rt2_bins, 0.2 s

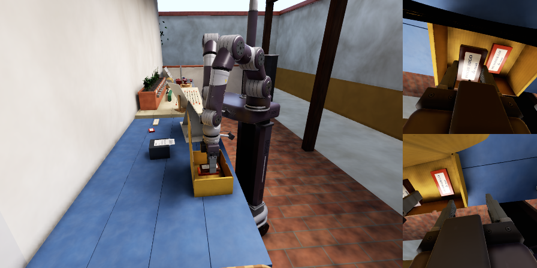R 300 107 928, 1 1 -100, -45 -89 -1, 72. L 403 268 872, 0 0 -100, -45 -89 0, 53. Base. Camera 851 878 1344, -50 -77 -39, -83 55 -1

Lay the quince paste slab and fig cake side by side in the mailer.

0 128 128 128 128 128 128 59 128 130 93 128 129 128 122 128 128 128
